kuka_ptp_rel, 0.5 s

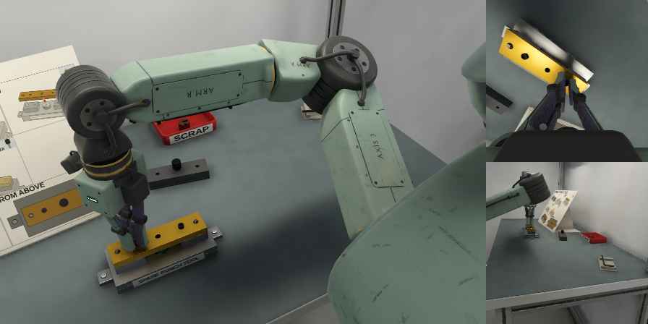R joints 34 112 -72 113 -62 97 58, 582 196 71, 0 0 -100, -46 89 0, 4. Torso joints 572. Base. Camera 113 304 587, 63 -44 -64, -58 -81 -2

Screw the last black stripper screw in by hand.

PTP_REL {A1 -0.06, A2 0.09, A3 -0.21, A4 -0.26, A5 0.21, A6 -0.17, A7 61.58}
GRIP(0.0)
